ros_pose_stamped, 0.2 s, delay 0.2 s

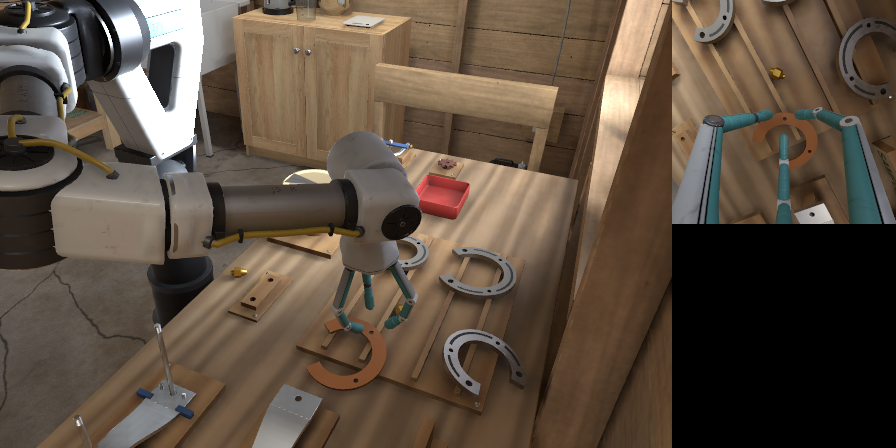R 516 -106 53, -1 20 -98, 56 -81 -17, 39, tips 0 -26 200, 22 13 199, -23 13 200. Camera 754 -690 630, -39 75 -54, 89 46 1
pose: {position: {x: 0.5162, y: -0.1058, z: 0.0534}, orientation: {x: -0.951, y: -0.291, z: -0.025, w: 0.099}}
gripper: {position: 0.0394}
thumb: {thumb_x: 0.0000, thumb_y: -0.0262, thumb_z: 0.1997}
index: {index_x: 0.0223, index_y: 0.0131, index_z: 0.1995}
middle: {middle_x: -0.0227, middle_y: 0.0130, middle_z: 0.1996}

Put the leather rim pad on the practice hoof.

pose: {position: {x: 0.5154, y: -0.1053, z: 0.0477}, orientation: {x: -0.949, y: -0.299, z: -0.025, w: 0.101}}
gripper: {position: 0.0397}
thumb: {thumb_x: 0.0000, thumb_y: -0.0260, thumb_z: 0.1997}
index: {index_x: 0.0224, index_y: 0.0131, index_z: 0.1996}
middle: {middle_x: -0.0231, middle_y: 0.0131, middle_z: 0.1996}
